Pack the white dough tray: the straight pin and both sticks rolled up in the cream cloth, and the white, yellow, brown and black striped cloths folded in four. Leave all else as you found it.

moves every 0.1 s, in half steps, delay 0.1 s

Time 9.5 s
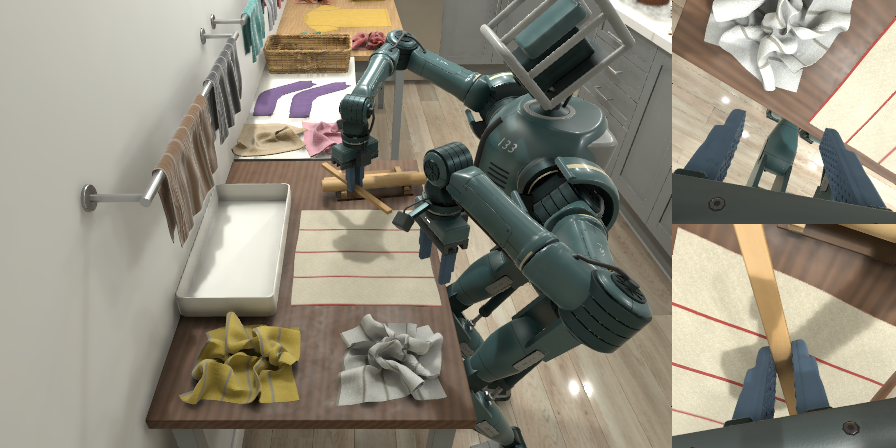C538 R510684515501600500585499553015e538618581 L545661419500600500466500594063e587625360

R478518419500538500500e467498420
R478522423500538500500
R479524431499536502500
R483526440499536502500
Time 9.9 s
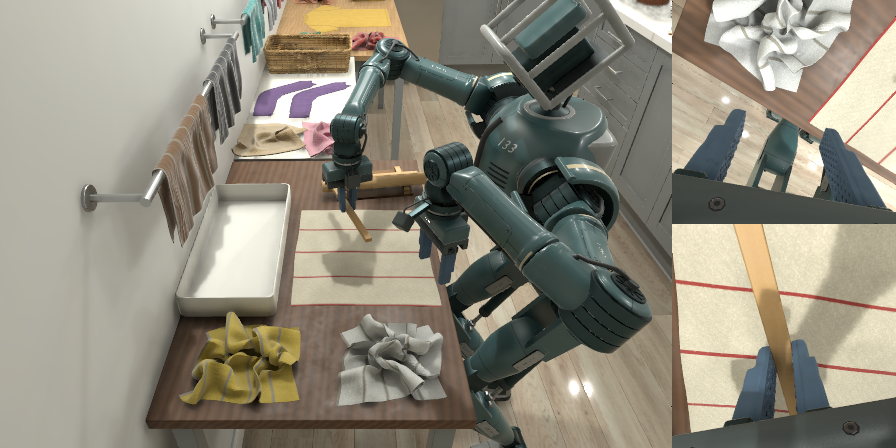C538 R506688497501600500596499527015e532618565 L545661419500600500466500594063e587625360

R488530453500538500500
R491538465500534500500
R495558479498522500500
R499576486
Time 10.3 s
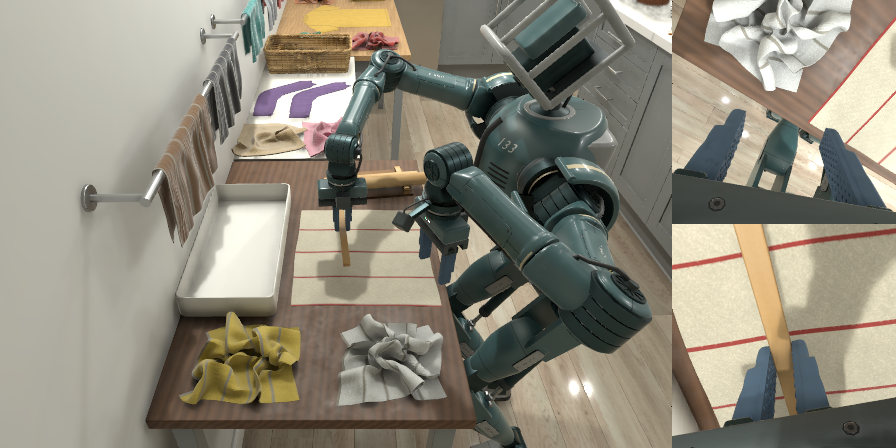C538 R503696488500600500600500502015e529623556 L545661419500600500466500594063e587625360

R500568494500502500500
R501546498
R500522500
hold
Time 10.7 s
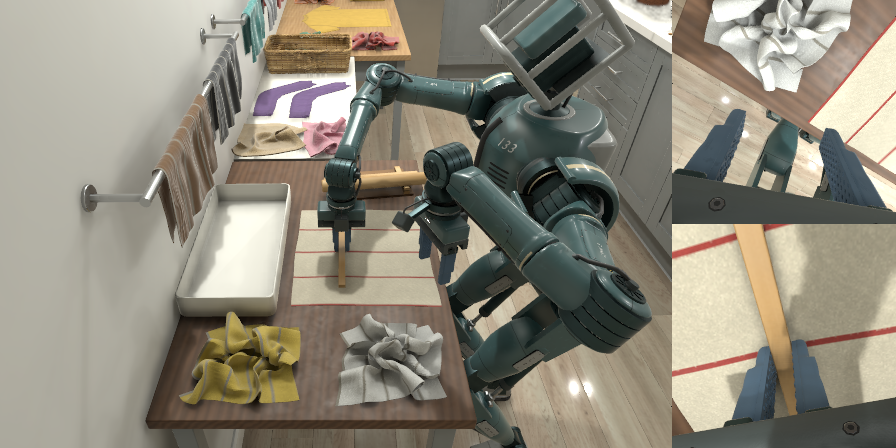C538 R503709487500600500600500500015e528629554 L545661419500600500466500594063e587625360

hold
hold
R501502496
R499502490
hold
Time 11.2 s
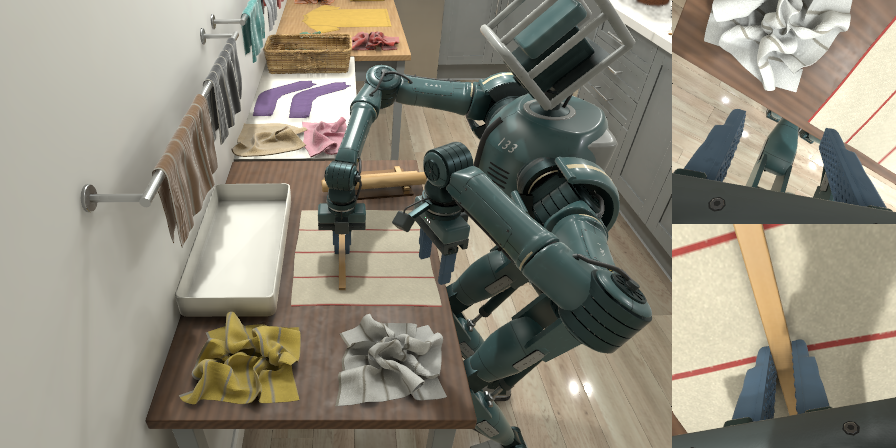C538 R503709486500600500600500500015e528629553 L545661419500600500466500594063e587625360

R501502496500500500511
hold
hold
hold
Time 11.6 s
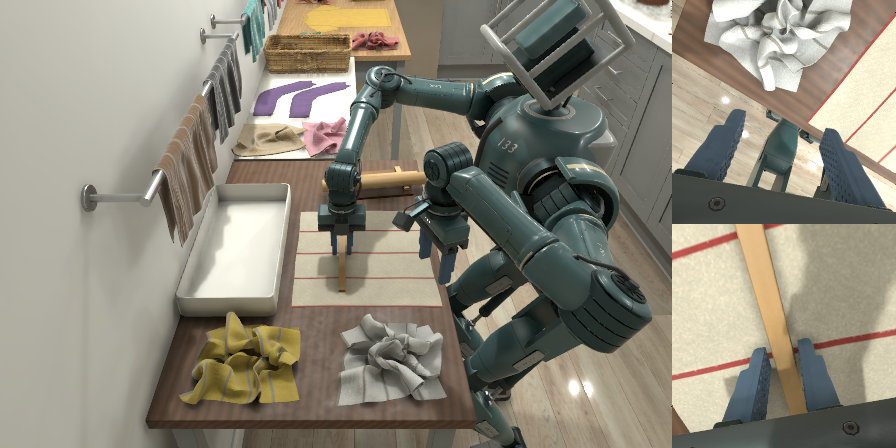C538 R503709485500600500600500500026e528629553 L545661419500600500466500594063e587625360

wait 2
R500480502
R501458506500498500500
R501440512500490500500e509462518
R502438522500482500500
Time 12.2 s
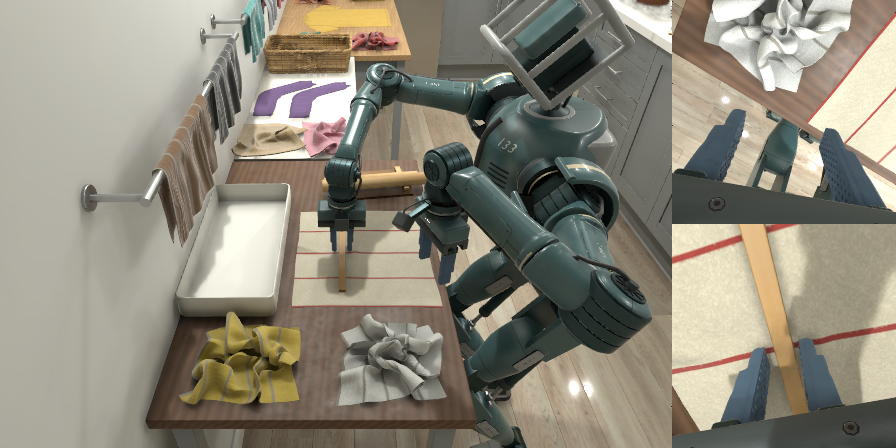C538 R503703486500600500600500501026e529625555 L545661419500600500466500594063e587625360

R505446536500474500500
R511460551500466500500
R516468564500462500500
R519472574500460500500
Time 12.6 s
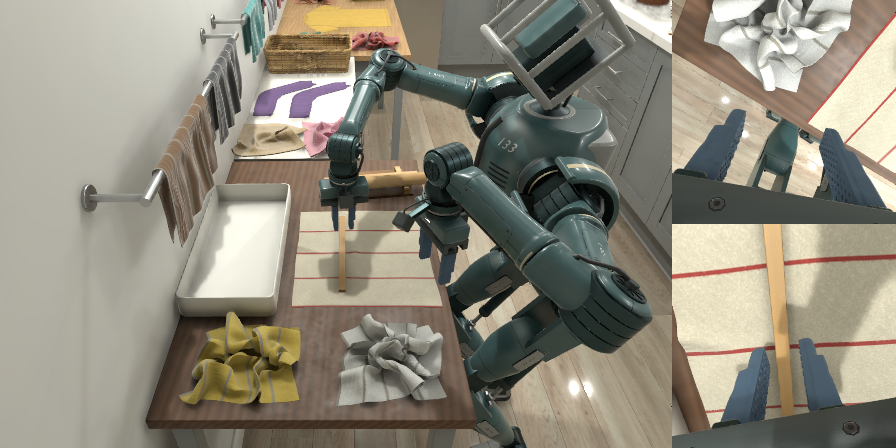C538 R505692495500600500597500523026e532620566 L545661419500600500466500594063e587625360

R520476580502462500500
R522478585502462500500
R524482589502462500500e541494582
R524486587500462500500e547496579
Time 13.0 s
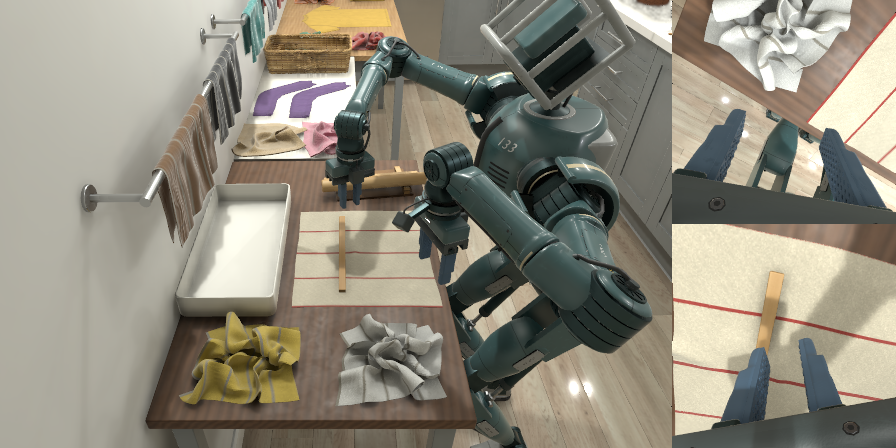C538 R509687513500600500587500550026e539618584 L545661419500600500466500594063e587625360

R525490582500462498500
R524494579502462500500
R520498571502462500500
R519500565502462500500
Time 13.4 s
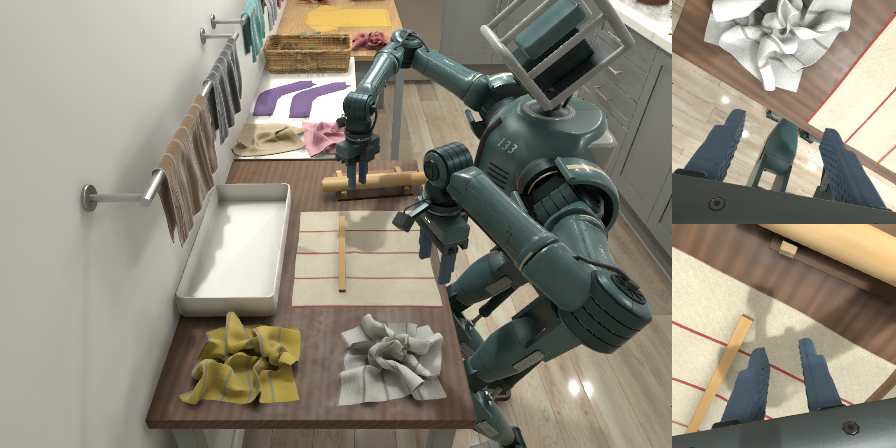C538 R514685530500600500569501572026e550620599 L545661419500600500466500594063e587626360

R519502565502462500500
R521504565500462500500
R521506567500462500500
R521508567502462500500e554514542
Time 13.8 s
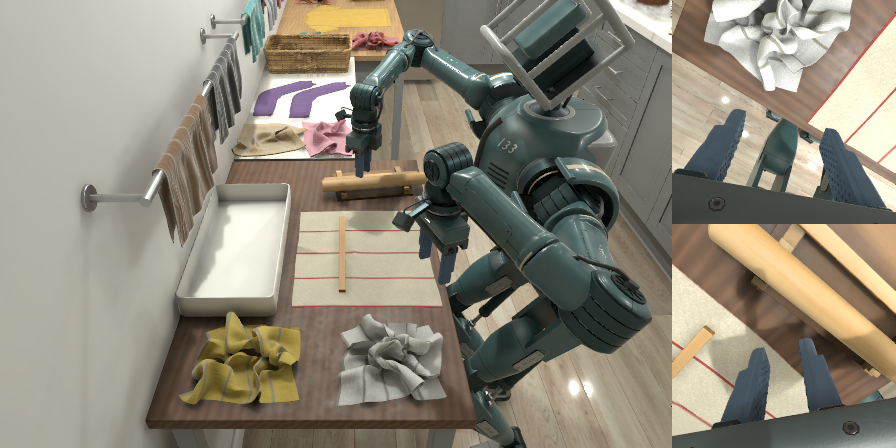C538 R518686544500600499546501589026e560624610 L545661419500600500466500594063e587626360

R520510563502460500500
R517512558502460500500
R516516554502462500500
R514516548500462500500
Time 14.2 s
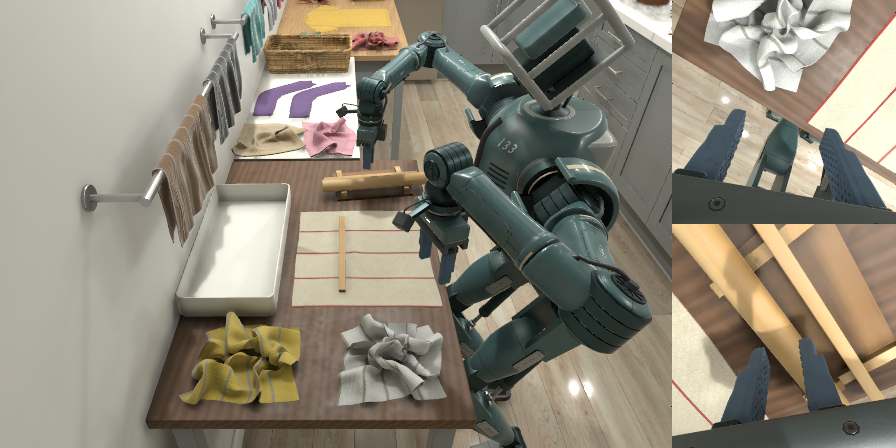C538 R522688557500600500519500598026e571628617 L545661419500600500466500594063e587626360

R511518536500462500500
R509524527502464500500
R502546518502474500500
R501566510500484500500
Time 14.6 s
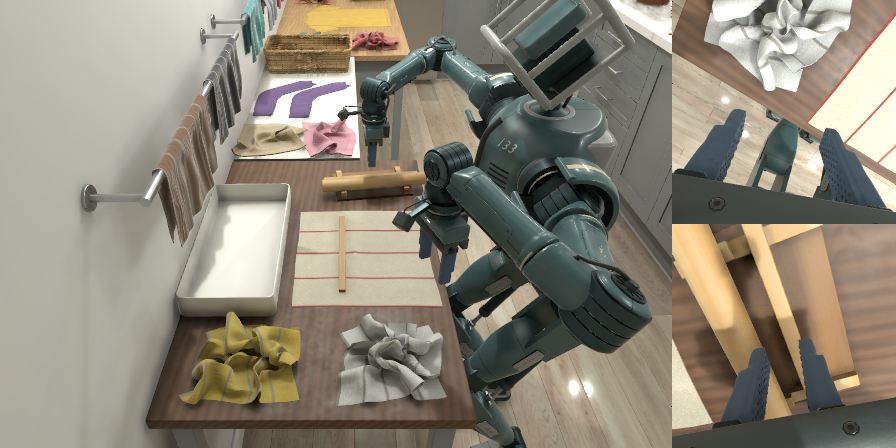C538 R524693565500600500492500600026e576633620 L545661419500600500466500594063e587626360

R499564504
R500544500
R500522500
R500508500e498494499
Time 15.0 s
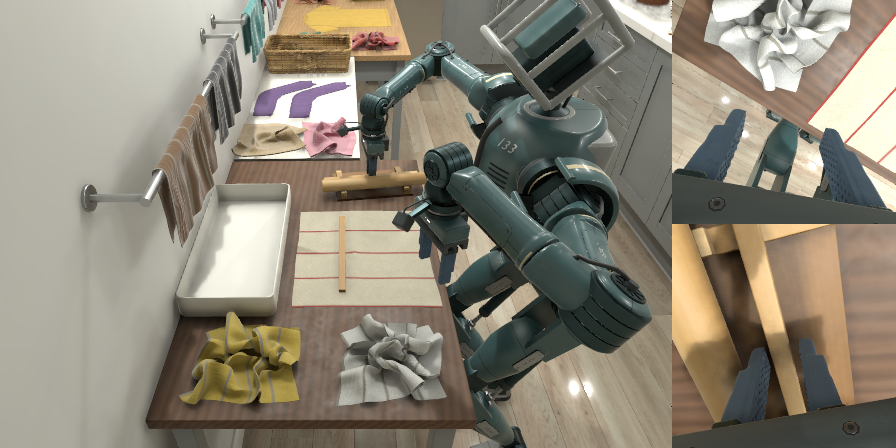C538 R524705566500600500488500599026e576635620 L545661419500600500466500594063e587626360

hold
hold
R500500500500500500494
hold
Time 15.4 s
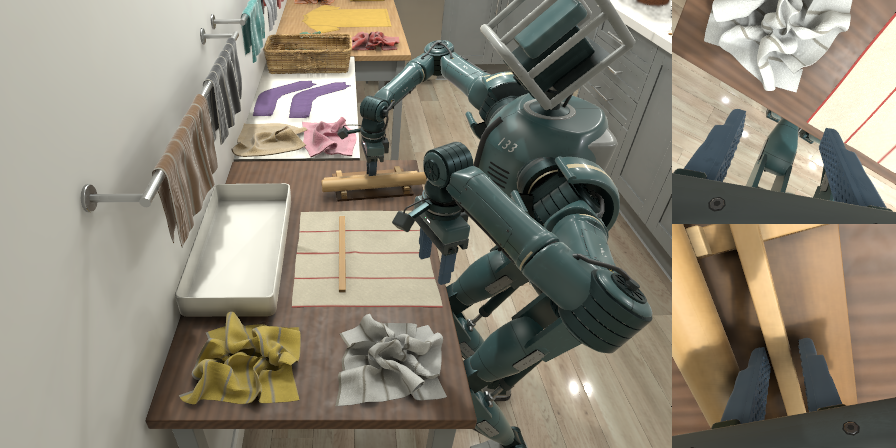C538 R524705566500600500488500599026e575634620 L545661419500600500466500594063e587625360

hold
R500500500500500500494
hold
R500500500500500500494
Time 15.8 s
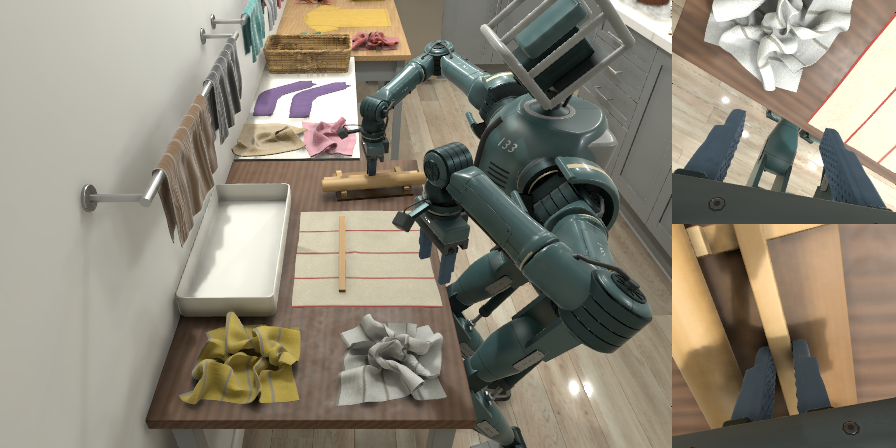C538 R524705566500600500488500599016e575634620 L545661419500600500466500594063e587625360

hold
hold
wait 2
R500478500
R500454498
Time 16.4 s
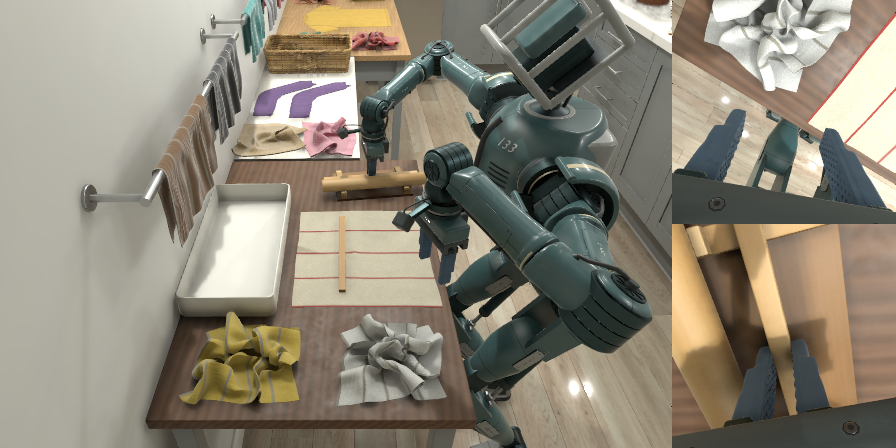C538 R524703566500600500488500599015e576634620 L545661419500600500466500594063e587625360

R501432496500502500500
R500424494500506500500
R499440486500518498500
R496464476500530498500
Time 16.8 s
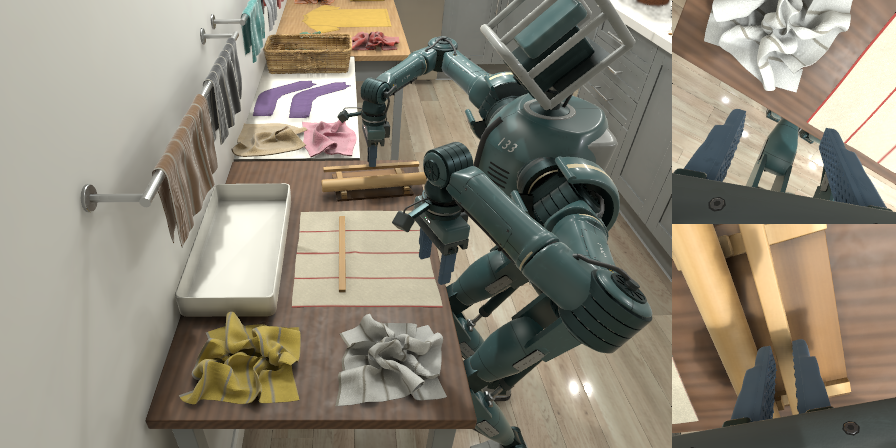C538 R524689564500600500494500600013e576631619 L545661419500600500466500594063e587625360

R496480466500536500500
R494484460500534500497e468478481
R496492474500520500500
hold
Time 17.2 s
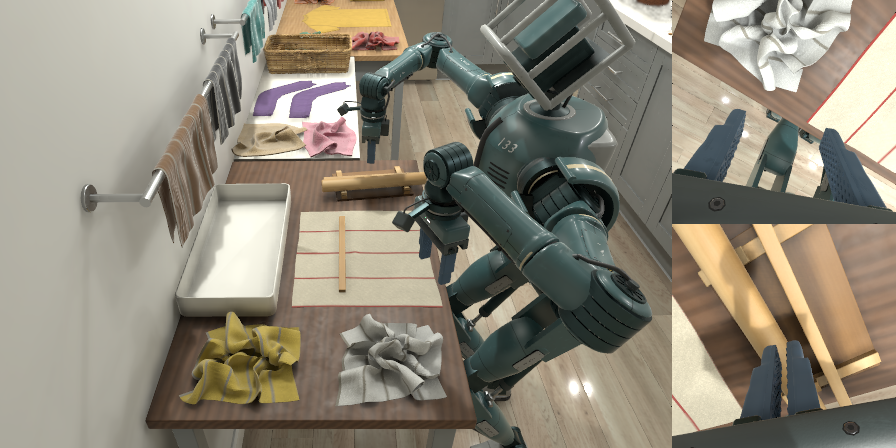C538 R523686557500600500517500599003e570627616 L545661419500600500466500594063e587626360

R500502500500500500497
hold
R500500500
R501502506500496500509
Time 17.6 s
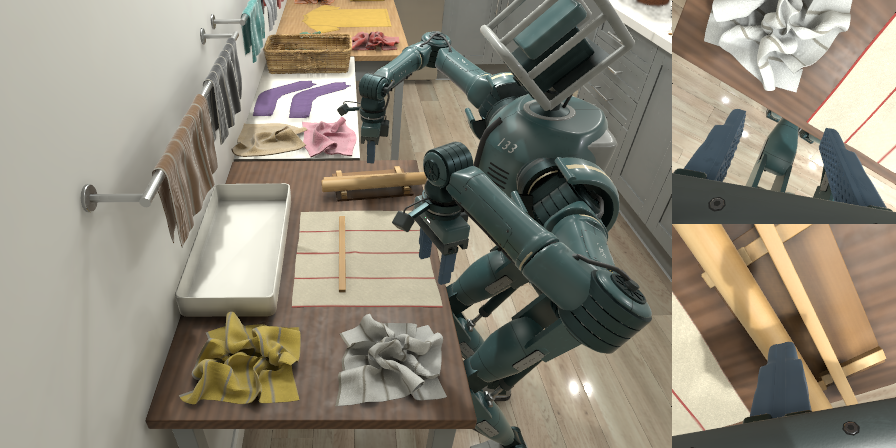C538 R523686557500600500516500599000e570627616 L545661419500600500466500594063e587625360

R504508516500490500500
R504518526500480500519
R505528530500472500500
R505536528500470500511
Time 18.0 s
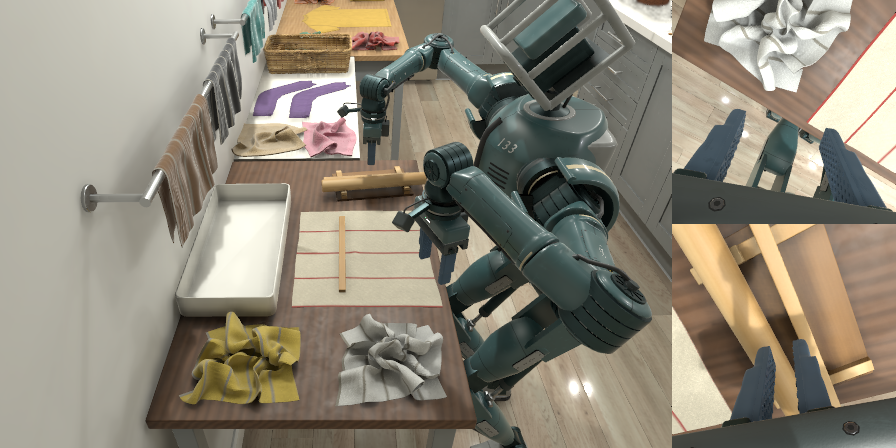C538 R524690562500600500503500600023e574630619 L545661419500600500466500594063e587625360

R503544520500478500500
R501552512500486500500
R500556506
R500550502
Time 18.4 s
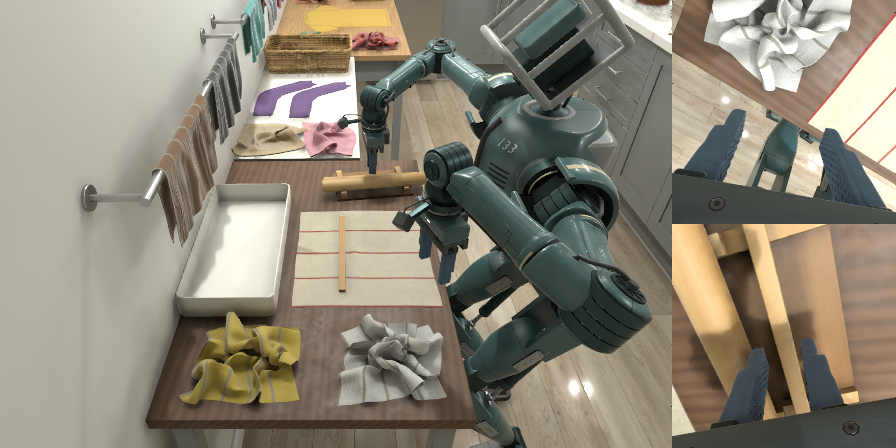C538 R525702565500600500491500600028e576634620 L545661419500600500466500594063e587626360

R500536500
R500522500
R500510500
R500502500
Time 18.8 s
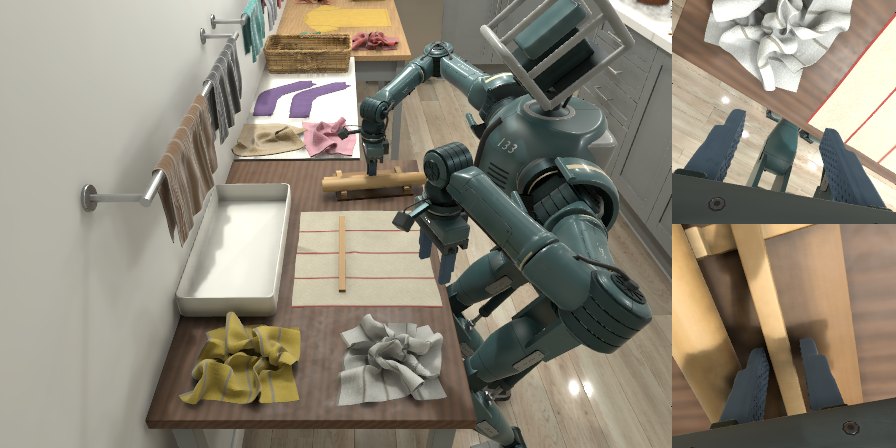C538 R525706565500600500491500600028e575635619 L545661419500600500466500594063e587626360

hold
hold
R500500500500500500472
hold
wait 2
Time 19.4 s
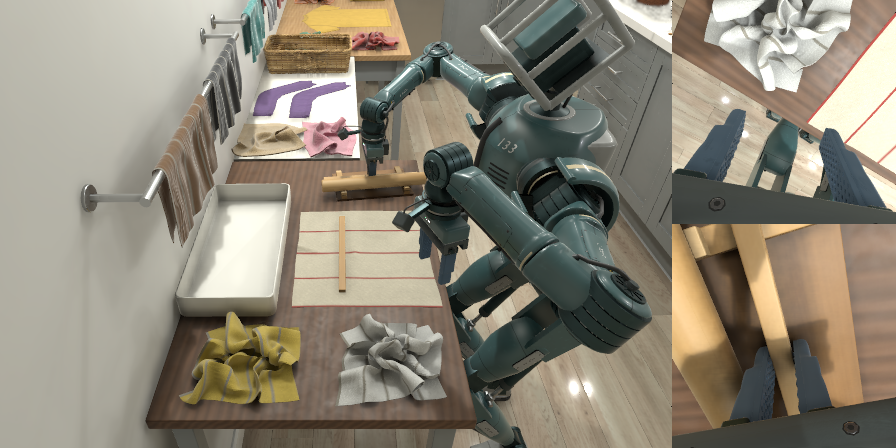C538 R525706565500600500491500600015e575635619 L545661419500600500466500594063e587625360

hold
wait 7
R500480500
R500458500
R500436498500502500500e506478500
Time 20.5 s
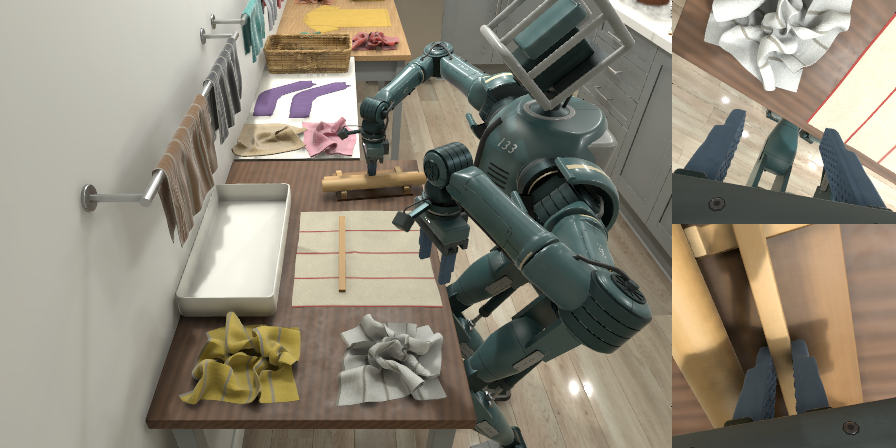C538 R525703565500600500491500600015e576635620 L545661419500600500466500594063e587625360

R500424494500506500500
R500434484500516500500
R498454476500526500500
R495470464500532500500
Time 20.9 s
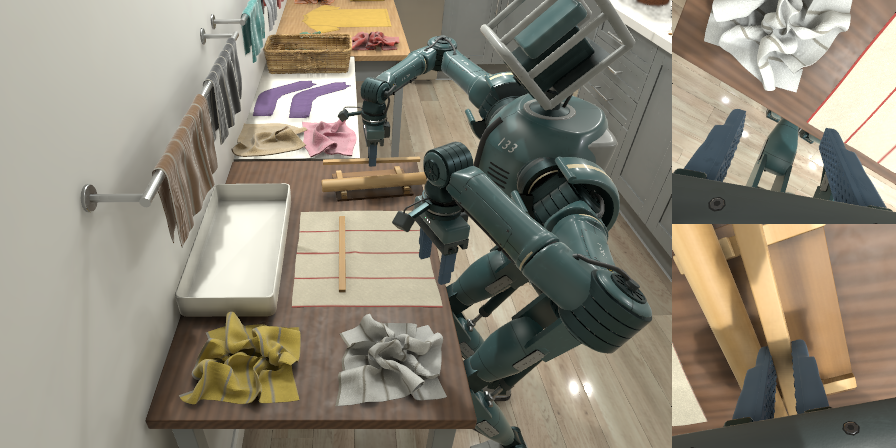C538 R525689563500600500500500600015e575630619 L545661419500600500466500594063e587625360

R493480454500536500500
R490484445500538500500
R489488439500536500500e450470465
R487490433498536500500
